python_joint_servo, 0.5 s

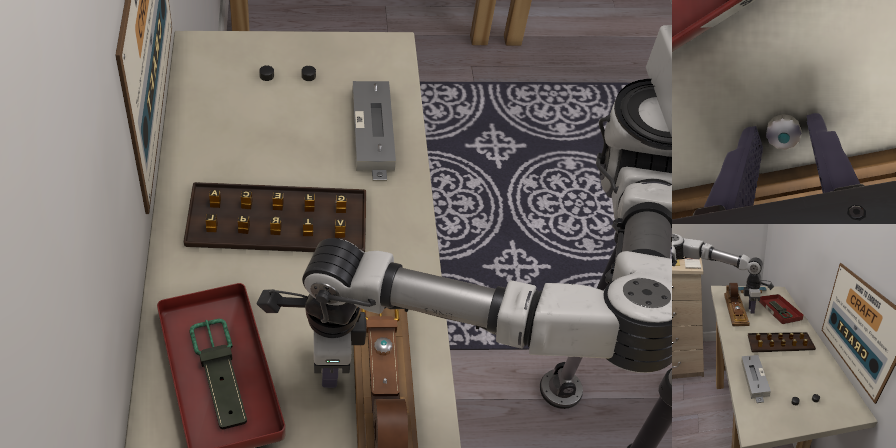R joints -77 106 94 102 75 82 -22, 697 221 795, 1 0 -100, -3 -100 0, 36. Torso joints 478. Camera 757 931 1990, -5 -63 -78, -100 5 3
arm.servo_j([-1.344, 1.848, 1.646, 1.772, 1.311, 1.438, -0.376])
arm.gripper.move(0.036)
torso.move(0.478)

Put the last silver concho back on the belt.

arm.servo_j([-1.345, 1.847, 1.647, 1.772, 1.313, 1.437, -0.376])
arm.gripper.move(0.032)
